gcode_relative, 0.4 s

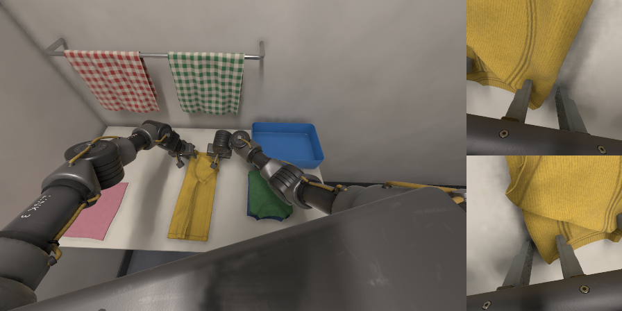R 609 -64 22, 30 12 -95, 29 94 21, 33. L 648 65 22, 19 -27 -94, 28 94 -21, 33. Base. Head -15 56. Camera 119 -19 759, 54 -14 -83, -26 -97 0

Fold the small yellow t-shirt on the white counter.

T1 G91 G1 X0.2 Y0.0 Z-4.4
T2 G91 G1 X-0.4 Y0.3 Z-3.3
